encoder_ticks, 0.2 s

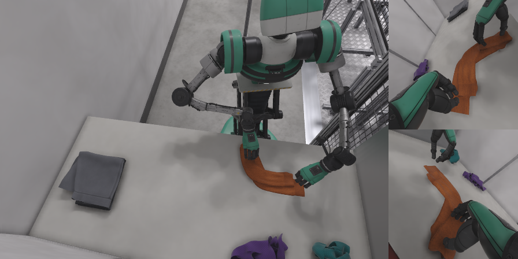R joints 33 55 -66 134 12 -75 70, 365 -113 882, 4 1 -100, 99 10 4, 54, tips 15 12 124, 21 81 126, 4 81 126, -12 82 122, -27 83 109. L joints 44 24 -35 81 65 -78 -42, 533 81 919, -1 0 -100, -31 95 1, 3, tips 15 -38 124, 21 -56 125, 4 -56 125, -13 -57 122, -28 -59 109. Torso joints 322. Base. Camera 818 -356 1950, -49 -4 -87, 5 100 -8
2422,2676,1294,3574,2182,1191,2845,54,15,12,124,21,81,126,4,81,126,-12,82,122,-27,83,109,2551,2316,1645,2974,2791,1163,1567,3,15,-38,124,21,-56,125,4,-56,125,-13,-57,122,-28,-59,109,322,0,0,2048

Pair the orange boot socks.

2422,2662,1292,3546,2192,1199,2836,55,15,13,125,21,82,126,4,82,126,-12,82,122,-27,84,109,2551,2316,1646,2974,2791,1163,1567,3,15,-38,124,21,-55,125,4,-57,125,-13,-57,122,-28,-58,109,322,0,0,2048
